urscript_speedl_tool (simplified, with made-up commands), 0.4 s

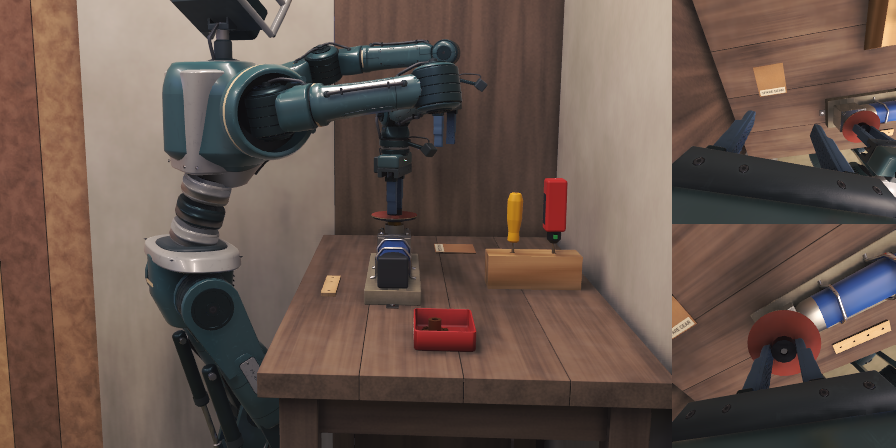R 130 302 1812, 0 100 0, -35 1 -94, 32. L 263 169 2002, 1 100 -1, -45 0 -89, 78. Base. Camera 448, 0 18 98, 100 0 0

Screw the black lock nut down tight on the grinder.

right: speedl(in_tool([0.000, 0.000, 0.000, 0.00, 0.01, 1.92]), a=5)
right: rq_move(205)
left: speedl(in_tool([0.000, 0.000, 0.000, 0.00, 0.00, 0.00]), a=5)
left: rq_move(75)
set_base([0.000, 0.000, 0.000])
